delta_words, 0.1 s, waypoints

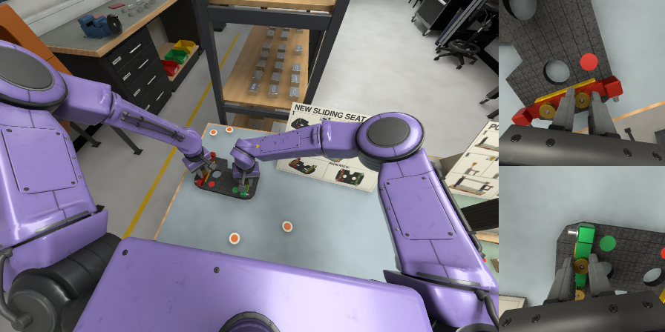R -14 622 307, -1 100 0, -100 -1 -6, 23. L -198 622 356, 0 100 0, -73 0 -68, 24. Base. Head 9 58. Camera 676, 0 85 53, 100 0 0

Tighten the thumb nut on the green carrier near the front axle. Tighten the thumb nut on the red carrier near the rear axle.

R left 1 cw 7 close 23 L right 0 cw 7 close 24 B500500500 E499499
